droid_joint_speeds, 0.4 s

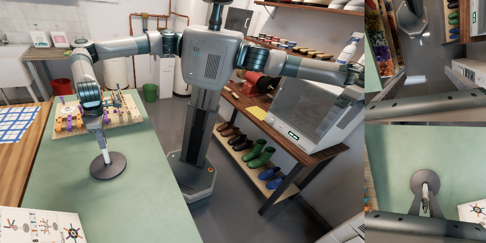R joints 82 47 -91 98 84 -84 104, 621 -287 1037, 0 0 -100, 80 61 0, 21. L joints 107 94 -80 120 -77 113 -107, 362 553 1264, 0 0 -100, -71 71 0, 128. Torso joints 863. Base. Camera 1000 182 1595, -76 -23 -60, -36 93 10

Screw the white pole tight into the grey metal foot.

[-0.01, 0.00, 0.00, -0.01, 0.00, 0.00, 0.82, 0.90, 0.00, 0.00, 0.00, 0.00, 0.00, -0.01, 0.00, 0.00, 0.003, 0.000, 0.000, 0.000]
